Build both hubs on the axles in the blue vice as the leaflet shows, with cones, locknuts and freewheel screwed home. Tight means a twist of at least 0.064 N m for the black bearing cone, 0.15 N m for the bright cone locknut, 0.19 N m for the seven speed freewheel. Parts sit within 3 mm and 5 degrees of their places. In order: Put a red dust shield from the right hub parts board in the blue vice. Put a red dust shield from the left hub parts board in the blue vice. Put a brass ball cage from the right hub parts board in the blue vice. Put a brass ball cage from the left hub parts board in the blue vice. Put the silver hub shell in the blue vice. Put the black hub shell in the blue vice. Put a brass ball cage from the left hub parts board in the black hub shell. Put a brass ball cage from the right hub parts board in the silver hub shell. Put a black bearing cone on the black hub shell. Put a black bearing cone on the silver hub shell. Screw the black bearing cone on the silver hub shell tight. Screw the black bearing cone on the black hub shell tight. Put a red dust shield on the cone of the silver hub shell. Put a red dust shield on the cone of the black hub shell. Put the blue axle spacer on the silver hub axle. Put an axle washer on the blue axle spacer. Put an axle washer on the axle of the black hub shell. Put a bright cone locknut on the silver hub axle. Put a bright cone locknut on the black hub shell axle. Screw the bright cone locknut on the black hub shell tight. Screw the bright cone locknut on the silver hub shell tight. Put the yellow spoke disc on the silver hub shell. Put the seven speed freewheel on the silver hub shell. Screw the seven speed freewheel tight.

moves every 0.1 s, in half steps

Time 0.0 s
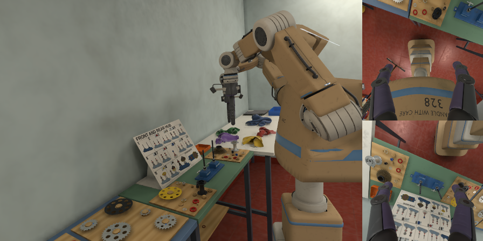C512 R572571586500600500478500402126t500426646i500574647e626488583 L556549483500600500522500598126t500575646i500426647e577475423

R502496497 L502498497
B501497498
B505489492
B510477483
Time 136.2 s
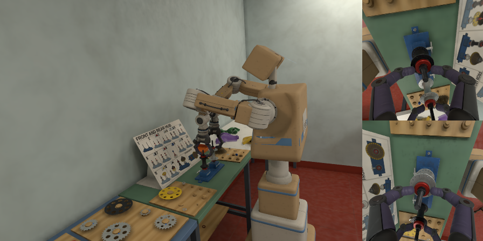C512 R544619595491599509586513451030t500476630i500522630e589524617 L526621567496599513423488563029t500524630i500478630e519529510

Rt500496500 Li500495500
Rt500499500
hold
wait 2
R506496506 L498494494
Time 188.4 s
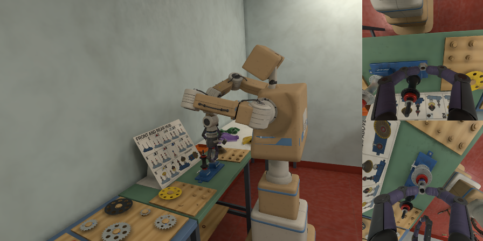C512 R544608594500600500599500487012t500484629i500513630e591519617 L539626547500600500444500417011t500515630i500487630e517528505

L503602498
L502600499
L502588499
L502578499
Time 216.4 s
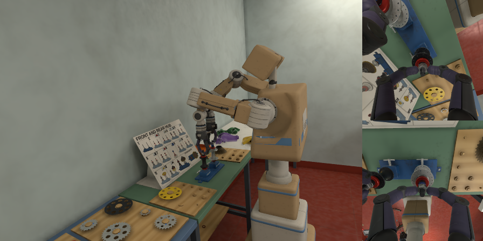C512 R544613594501600500558500581016t500483630i500515630e591515612 L526618567500600499549499413016t500517630i500485631e524529517

R502496499498590501500t500515492i500478486 L502498499500590500500t500487492i500520486
R502496499498612501500t500513492 L503498498500612500500t500487492i500521486
R502496499500618500500t500514492i500478486 L502498496500616500500t500486493i500521487
R502498499502620499500 L502498496500618500500i500521487
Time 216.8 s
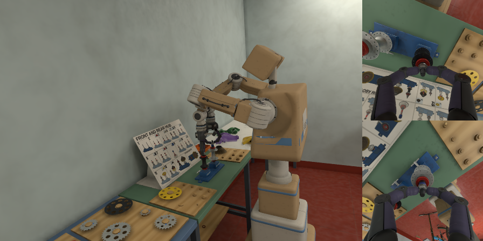C512 R544613594500600499599500512013t500485629i500514630e590519616 L526618567500600499470499405011t500514629i500486630e525525517

R502498499502618499500 L502498499500618500500e514476503
R502498499500616500500t500514491i500477485 L502498499500618500500t500487492i500522486
R502498499500618500500 L502498499500618500500
R502498499500616500500e497514502 L502498499500616500500
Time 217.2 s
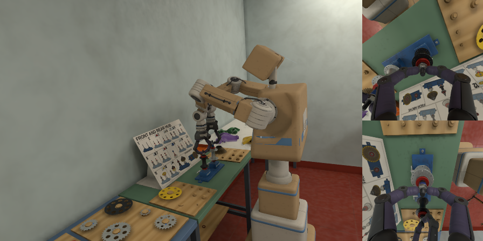C512 R543613594500600500576500435013t500485630i500514630e589524618 L526618566500600500409500458011t500514629i500486630e528520517

R502498499500616500500e499504498 L502498499500616500500
R502498499500620500500e499500498 L502498499501620502500e506494501
R503498501500618500500e498502497 L502498499501618502500e496506500
R503498501500618500500e498500497 L502498499500618500500e494508499
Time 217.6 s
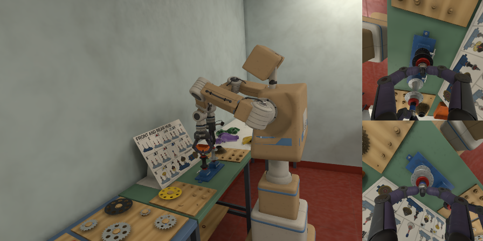C512 R543613594500600500502500400013t500485630i500514630e589525618 L526618566500600500409500540011t500514629i500486630e529518517

R503498501500618500500e499504498 L502498499500618500500e499506503
R503498501500616500500e498504497 L502498499500616500500e499504503
R503498501500618500500e498500497 L502498499500618500500e501502502
R502498499500618500500e499502498 L502498499500616500500e502502503
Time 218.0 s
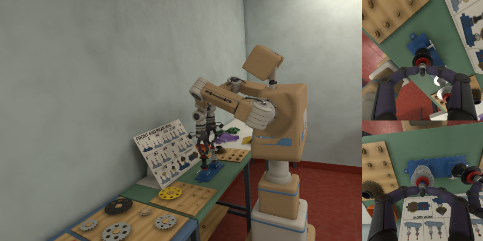C512 R543613594500600500427500432013t500485630i500514630e589525618 L526618566501600500469500595011t500514629i500486630e529518517

R503498501500620500500t500511494i500482490e499502498 L503498498501618502500t500490494i500517490e502502503
R503498501500616500500t500504498i500493497e497504499 L503498498501616502500t500497498i500506497e499506503
R502498499500608500500t500499500i500501500e499502498 L502498499500610500500t500501500i500499500
R502498499500570500500t500497500i500503500 L502498499500572500500t500503500i500497500e500506504
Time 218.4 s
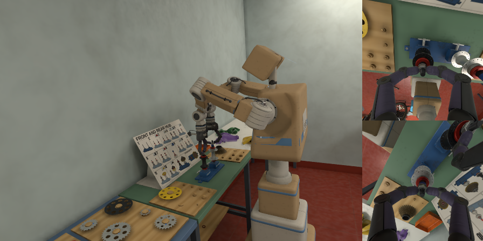C512 R543613594501600500400501504015t500483630i500515631e589525618 L526618566501600500545500589014t500516629i500485630e530518518

R504498500500528500500t500495500i500505500 L503498498500528500500t500505500i500495500
Rt500495500i500506500 Lt500506501i500494500
Ri500504500
Rt500499500i500502500 Lt500501500i500498500
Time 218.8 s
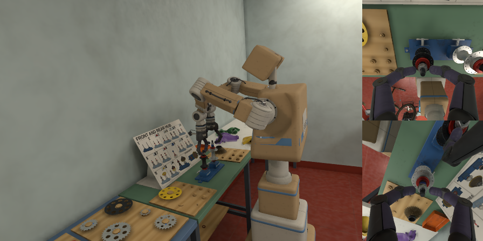C512 R543613594501600500400501509026t500478630i500521631e589525618 L526618566501600500550500587025t500521630i500479630e529519517

R502498499501492502500 L502498499500492500500
R502498499501454502500 L502498499500454500500
R502498499500410500500 L502498499500412500500
R503496498500386500500e503476486 L502498499500386500500
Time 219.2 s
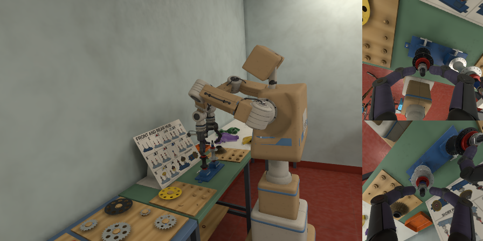C512 R543613594500600500405500468025t500479630i500521631e589524617 L526618567501600500510500599025t500521629i500479630e528520517

R503496498500380500500 L502498499500380500500
R503496498500384500500 L502496499500384500500
R502498499500382500500 L503498498500382500500
R502498499500382500500e503478482 L503498498498382501500
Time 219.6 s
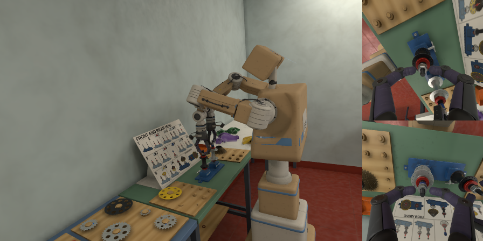C512 R543613594500600500461500408025t500479630i500521631e590519615 L526618567500600501433500574025t500521629i500479630e524526516

R503498501500384500500 L502498499500384500500
R504496500500384500500e500494493 L502498499500384500500e498512504
R503498498500384500500e498506501 L503498498500382500500
R502498499500382500500e498508501 L504496500500380500500e504498507
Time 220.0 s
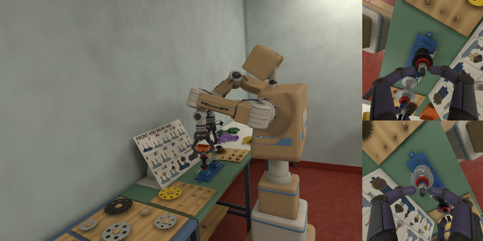C512 R543613594500600500542500409025t500479630i500521631e591516613 L526618567500600501400500499025t500521629i500479630e523529516

R503498501500384500500e497504499 L502498499500384500500
R503496501500382500500e498502497 L502496499500384500500e503500505
R503496498500382500500e498502497 L502498496500384500500e505496504
R503496498500382500500e497506499 L503498498500382500500e505498504
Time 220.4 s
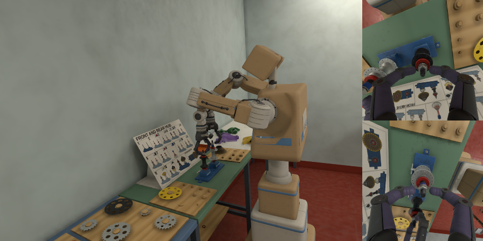C512 R543613594500600500592500460025t500479630i500521631e591516613 L526618567499600500425500434025t500521629i500479630e524528516

R503498498501382502500e497506499 L502496499500380500500e502502503
R502498499501384502500e498504497 L502498499502384499500e500502504
R502498499500382500500t500506500i500495500e498502497 L502498499502382499500t500494500i500505500e501504502
R502498499500380500500e496504498 L503498498500382500500e501502502
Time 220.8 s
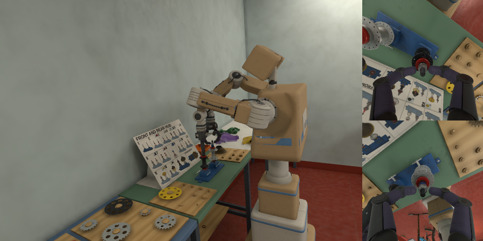C512 R543613594500600500586500551020t500482630i500519631e591516613 L526618567500600500510500401019t500518630i500482630e524528516

R503498501500388500500i500495500e497504499 L503498498500388500500i500505500
R503496501500430500500t500499500i500498500 L502496499500428500500t500502500i500505500
R504498500500478500500t500503497i500492495 L502498499500476500500t500500499i500504498
R503498498500542500500t500509493i500484490e495520510 L503498498500542500500t500493496i500512493
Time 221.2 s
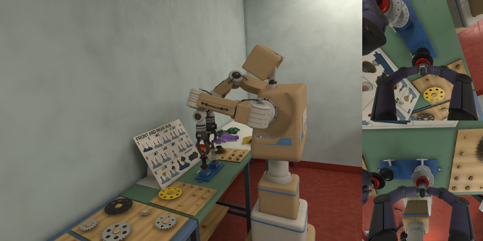C512 R543613594500600500561500579014t500484629i500515630e591516612 L526618567500600499547500411014t500517629i500486630e523529516

R503498498500590500500t500514491i500479486 L503498498500590500500t500487492i500519487e509482504
R502496499500612500500t500512493i500480488 L503496498500614500500t500488493i500520487
R502496499501616502500t500514493i500478487 L503496498500616500500t500486492i500522486
R502496499501618502500 L503496498500618500500
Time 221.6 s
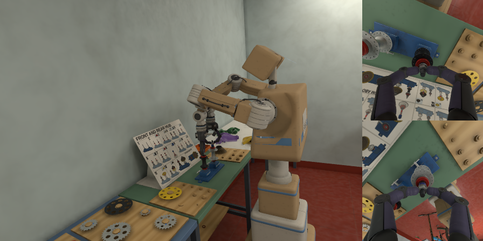C512 R543613594500600500599500513013t500485629i500515630e590521616 L526618567500600500470500405012t500515629i500486630e525525517

R502498499500620500500t500514492e494520506 L502496499500618500500
R502498499500618500500i500477485 L502496499500616500500
R502498499500618500500e496514500 L502496499501618502500
R502498499500618500500 L502498499501620502500
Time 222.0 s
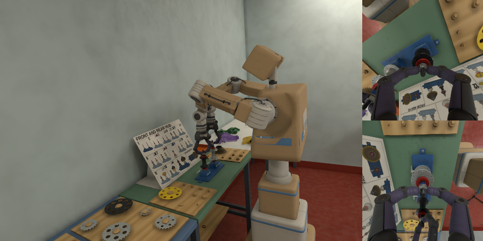C512 R544613594500600500576500435013t500485630i500515630e589524618 L526618567500600500409500458012t500515629i500487630e528521517

R502498499500616500500e496508498 L501496497500618500500
R502498499500618500500e497500495 L501496497500618500500e508492505
R502498499500616500500e498496494 L502498499500616500500e499504503
R502498499500616500500e498502497 L502498499501616502500
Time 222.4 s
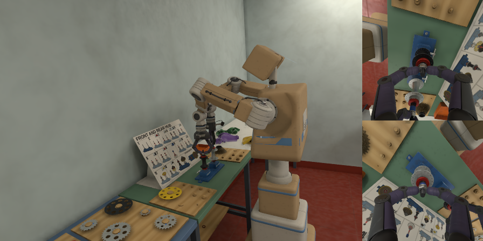C512 R544613594500600500502500400013t500485630i500515630e589525618 L526618566500600500409500540012t500515629i500486630e529519517

R502498499500618500500e498502497 L502498499501618502500e501502502
R500498500500616500500e498500497 L502498499500616500500e498506501
R500498500500616500500e498502497 L502498499500616500500e498506501
R500498500500618500500e499502498 L502498499501618502500e501504502
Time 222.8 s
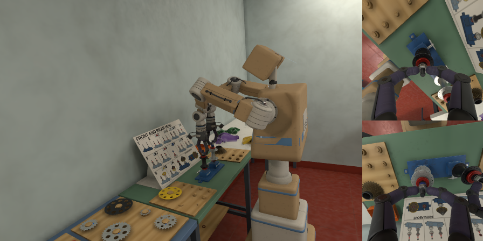C512 R544613594500600500434500425013t500485630i500515630e589525618 L526618566501600500459500591012t500515629i500486630e529519517

R500498500500616500500t500510494i500482490e499502498 L502498499501616502500t500489494i500517490e499506503
R500498500500618500500t500504498i500493497e499502498 L502498499500618500500t500496498i500507497
R503498501500612500500t500499500i500501500e498504501 L502498499500612500500t500501500i500499500e502502503
R503498501500572500500t500497500i500504500 L502498499500570500500t500503500i500497500
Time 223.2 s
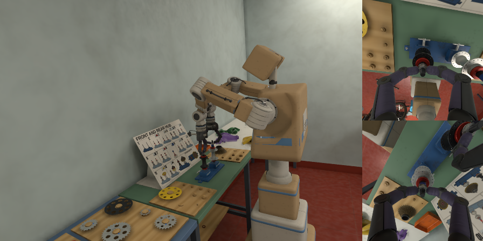C512 R543613594500600500400500496014t500484630i500515631e589525618 L526618566501600500538500593013t500515629i500486631e530518518

R503498501500522500500t500495500i500505500 L502498499500522500500t500505500i500495500
R502498499501458502500t500495500i500505500 L503496498500458500500t500506501i500494500
R503498498501410502500i500503500 L503496498500412500500t500504500i500496500
R503498498500388500500t500499500 L503498498500388500500t500501500
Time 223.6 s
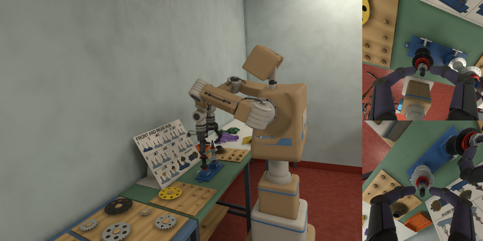C512 R543613594500600501405500467026t500478630i500521631e589524617 L526618567501600500510500599025t500522630i500480631e528520517

R503498498500382500500 L502498499500382500500
R503496498500384500500t500501500 L502498499500384500500
R503496501500382500500 L503498498500382500500
R503496501500380500500e503476482 L503498498500380500500e494520502
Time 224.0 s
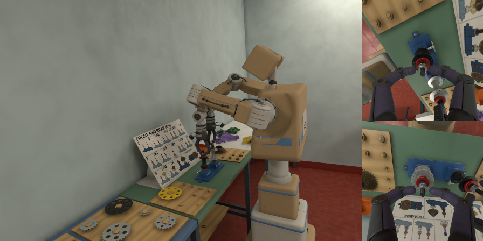C512 R543613594500600500452500413025t500479630i500521631e590520616 L526618567500600501441500581025t500521630i500479631e525525516

R503498498500384500500 L501498497498384501500
R503498498500384500500 L501498497498384501500
R503498501500382500500e499496491 L502498499500382500500e495518503
R503498501500384500500e499502498 L503498498500384500500e502504503
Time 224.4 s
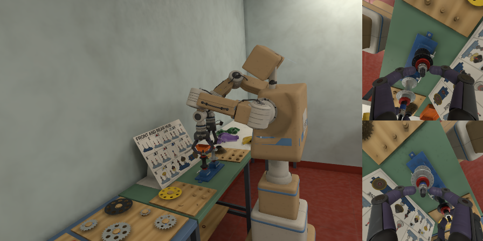C512 R543613594500600500533500405025t500479630i500521631e591516613 L526618566500600500401500510025t500521630i500479631e523529516

R502496499500384500500e497504499 L502496499500384500500e502500503
R503496498500380500500e497504499 L504496500500380500500e502500503
R503498498500382500500e497504499 L502498499500382500500e502500503
R502498499500384500500e497506499 L502498499500384500500e502504503
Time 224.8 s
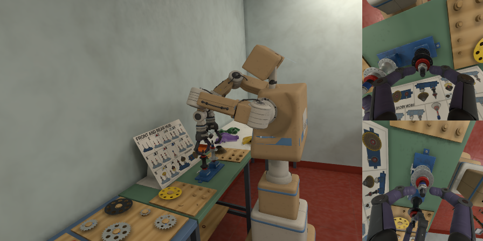C512 R543613594500600500595500470025t500479630i500521631e591516613 L526618566499600500433499426025t500521630i500479631e524528516

R502498499501384502500 L502496499500382500500e501502502
R502498499501380502500e499502498 L503498498500380500500e501504502
R504496500500382500500t500505500i500495500e498506501 L503498498500382500500t500494500i500505500e501502502
R504498500500382500500e497508502 L502498499500382500500e501502502
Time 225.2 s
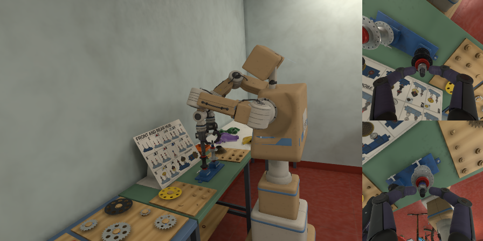C512 R543613594500600500591500542023t500480630i500520631e591516613 L526618566500600499501499400023t500520630i500480631e524529516

R502498499500392500500i500495500 L502496499500392500500i500505500e501502502
R502498499500428500500t500499500i500495500e498502497 L503496498500430500500t500502500i500505500
Rt500500499i500495498 L503498498500472500500i500505500
Rt500507495i500487492 Lt500497498i500508496
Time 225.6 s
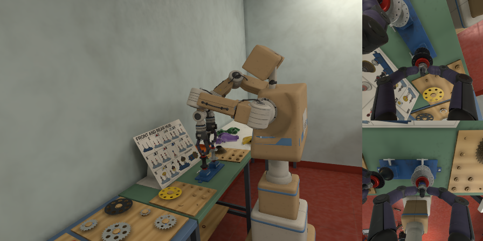C512 R543613594500600500557500582016t500482630i500515631e591516612 L526618567500600499551499414016t500518630i500485631e524529516

Rt500513492i500480486 Lt500490495i500515491
Rt500514492i500480486 Lt500486492i500521485
Rt500515492i500478486
R502494496 Lt500486492i500523485
hold
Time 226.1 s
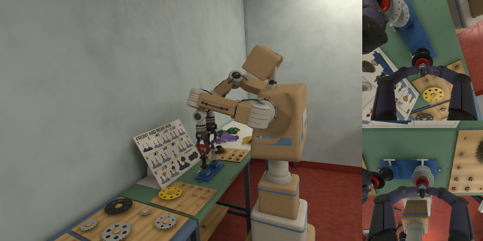C512 R543613594500600500558500582014t500485629i500515631e591516612 L526618567500600499550499414013t500515629i500486630e524529516

hold
Lt500488493i500521486
Lt500491495i500516490
Lt500494497i500512494
R502496496500520500500 L503498498501522502500
R502496496500560500500 L503498498501560502500
R502496496500590500500 L503498498500588500500
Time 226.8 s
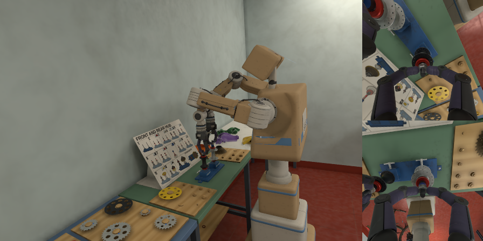C512 R543613594500600500571500570013t500485630i500515631e590517613 L526618567499600499533500406013t500515629i500486631e524528516

R502496496500600500500 L503498498500600500500t500493496i500514492e512478504
R502496496500604500500 L502498496500602500500t500491495i500516490
R502496496500604500500 L502498496500602500500t500489494i500518489
R502496496500592500500 L501498497500590500500t500488493i500520487
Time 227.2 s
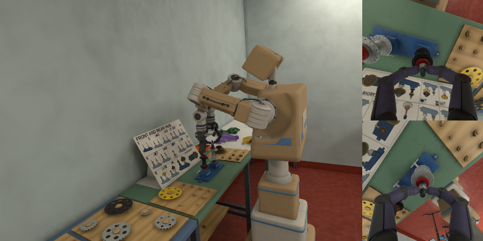C512 R543613594500600500599500515013t500485630i500515631e590521616 L526618567499600500472500404013t500515629i500486631e526523517

R502496496500572500500 L501498497500570500500t500487492i500522485
R502496496500556500500 L501498497500554500500t500486491i500523484
R501496497500550500500 L502498499500550500500t500489494i500519489
R501496497500550500500 L502498499500548500500t500493497i500513493
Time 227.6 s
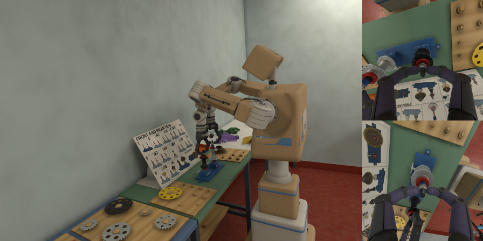C512 R544613594500600499593500464013t500485630i500515631e589524618 L526618567500600500427500431012t500515629i500486631e527522517

R501496497500550500500 L502498499500548500500t500494497i500511494
R501496497500550500500e497506495 L501498497500548500500e509488504
R501496497500548500500i500476484e497496492 L501498497500548500500
R501496497500550500500 L502498499500548500500t500492496i500514492
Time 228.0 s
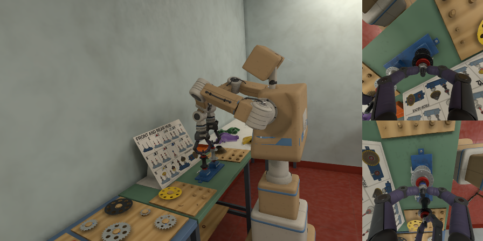C512 R544613594500600499575499434013t500485630i500515631e589525618 L526618567500600500408500460013t500515629i500486631e529519518

R501496497501548502500 L502498499501546502500t500494497i500511494e500500500
R501496497501548502500 L502498499503548501500t500493496i500512493
R501496497500550500500e497498492 L502498499500548500500t500491495i500515491
R501496497500550500500 L501498497500548500500t500490494i500517490e499504503
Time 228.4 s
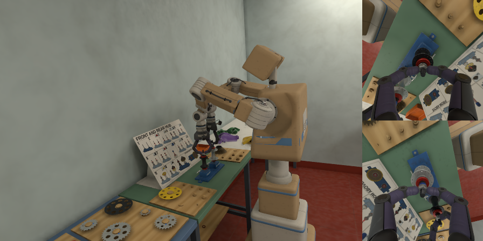C512 R544613594500600500548500412013t500485630i500515631e589525619 L526618567500600500400500493013t500515630i500486631e530518518

R501496497500550500500 L502498499500548500500t500489493i500519488e496510500
R499496498500550500500e495508496 L502498499500548500500t500487492i500521486
R499496498500548500500e497498492 L502498499500548500500t500489493i500519488
R499496498500550500500 L502498499500550500500t500487492i500521486e498506501
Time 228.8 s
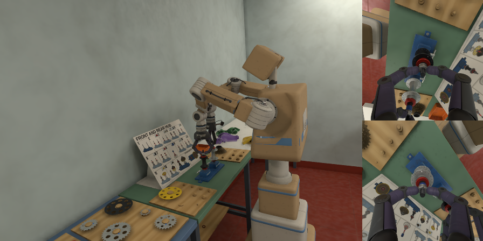C512 R544613594500600500516500401013t500485630i500515631e589525618 L526618566500600500404500527013t500515629i500486631e530518518

R499496498500550500500e498498494 L502496499500550500500t500486491i500523484
R499496498500550500500 L502498499500548500500
R499496498501548502500e498496494 L502498499500548500500
R502498499500542500500 L502496499500542500500e498506501
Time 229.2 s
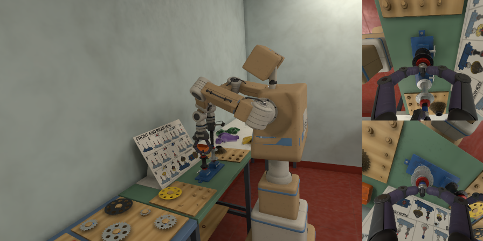C512 R544613594500600500482500402013t500484630i500514631e589525618 L526618566500600500418500558013t500515629i500486631e530518518

R502498499500532500500 L502496499500530500500
R502498499500522500500 L502498499501520502500
R502498499501518502500 L502498499501516502500
R503498498500494500500 L502496499500494500500
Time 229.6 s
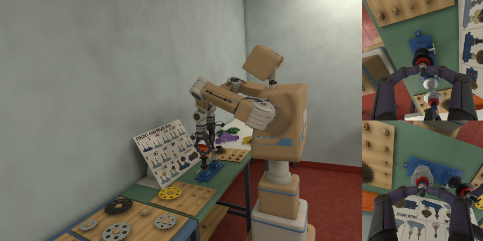C512 R543613594500600500464500407013t500484630i500514631e589525618 L526618566500600501430499571013t500515630i500486631e529518517

hold
hold
hold
hold
R502498499500510500500 L502498499500512500500
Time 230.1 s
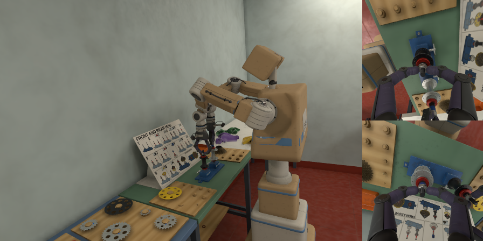C512 R544613594500600500470500405013t500484630i500514631e589525618 L526618566500600500426500567012t500515629i500486631e529519517

R502498499500520500500e498502497 L502498499500520500500
R502498499500516500500 L502498499500516500500
R502498499500508500500
hold
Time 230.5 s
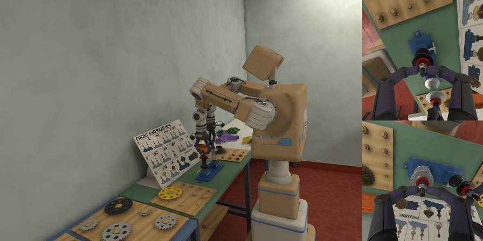C512 R544613594500600500461500408013t500484630i500514631e589525618 L526618566500600500433500574013t500515629i500486631e529518517

hold
R502498499500514500500 L503498498500516500500
R502498499500526500500 L503498498500528500500
R503498498500534500500e500498496 L502498499500534500500e497508502
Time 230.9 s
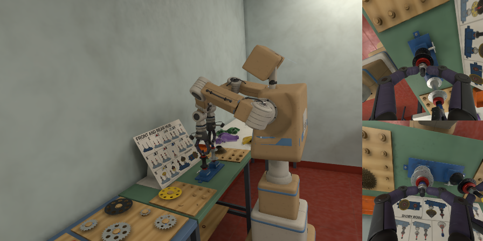C512 R543613594500600500453500412013t500484630i500514631e589525618 L526618566501600500439500580013t500515630i500486631e530518517

R503498498500534500500 L502498499500536500500
R503498498500534500500e500496496 L502498499500536500500e497508502
R503498501500532500500t500512493i500480487 L502498499500534500500
R503498501500522500500t500512492i500480486 L503498498500522500500
